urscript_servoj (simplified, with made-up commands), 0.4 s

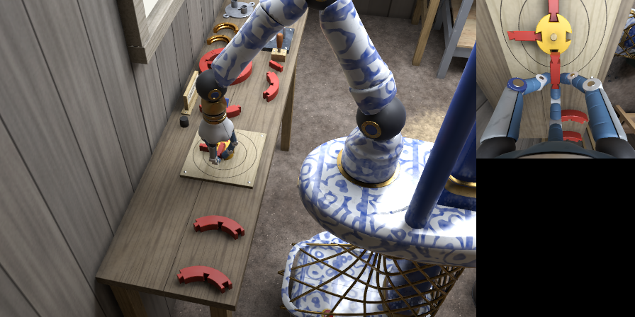R joints 21 27 33 118 -25 42 -123, 453 37 74, -1 -3 -100, -87 49 -1, 12, tips 0 -15 147, 12 7 146, -12 6 145. Torso joints 524. Base. Camera 173 880 1047, 17 -65 -74, -97 -24 -2
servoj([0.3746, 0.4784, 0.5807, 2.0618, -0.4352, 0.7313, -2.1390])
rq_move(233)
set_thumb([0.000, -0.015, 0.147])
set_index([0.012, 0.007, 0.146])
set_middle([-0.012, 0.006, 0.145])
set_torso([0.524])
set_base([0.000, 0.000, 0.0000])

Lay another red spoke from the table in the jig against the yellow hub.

servoj([0.3681, 0.4918, 0.5748, 2.0671, -0.4465, 0.7088, -2.1326])
rq_move(255)
set_thumb([0.000, -0.009, 0.144])
set_index([0.007, 0.001, 0.143])
set_middle([-0.009, 0.005, 0.144])
set_base([0.000, 0.000, 0.0003])
